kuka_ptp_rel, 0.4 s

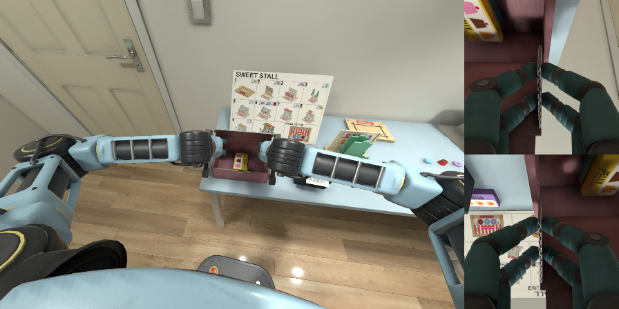R joints 74 31 -85 121 -146 88 173, 500 -39 892, 68 6 -73, -8 100 0, 0, tips 19 -9 130, 19 6 131, -19 7 131, -19 -8 131. L joints 67 52 -78 134 -147 89 173, 483 154 892, 68 5 -73, -8 100 0, 0, tips 19 4 130, 19 -9 130, -19 -8 130, -19 5 130. Torso joints 615. Base. Head 12 51. Camera 128 16 1310, 61 13 -78, 21 -98 0

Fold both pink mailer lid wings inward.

R: GRIP(36.0)
R: SET_thumb({thumb_x 0.0, thumb_y -20.9, thumb_z 0.4})
R: SET_index({index_x 0.0, index_y 17.8, index_z 0.1})
R: SET_middle({middle_x 0.0, middle_y 16.7, middle_z 0.2})
R: SET_ring({ring_x 0.0, ring_y -20.8, ring_z -0.5})
L: GRIP(0.3)
